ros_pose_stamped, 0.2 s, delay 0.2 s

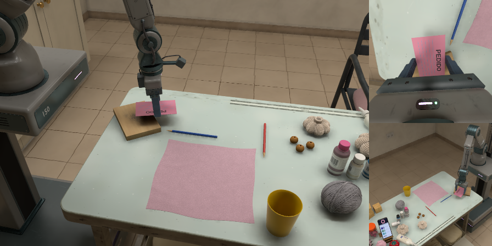R 430 117 57, 7 2 -100, 29 -96 0, 76. Camera 692 -731 673, -16 77 -61, 98 20 0
pose: {position: {x: 0.4300, y: 0.1168, z: 0.0574}, orientation: {x: -0.989, y: -0.146, z: -0.034, w: 0.003}}
gripper: {position: 0.0757}

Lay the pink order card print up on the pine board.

pose: {position: {x: 0.3702, y: 0.0925, z: 0.0427}, orientation: {x: -0.988, y: -0.149, z: -0.030, w: 0.005}}
gripper: {position: 0.0746}
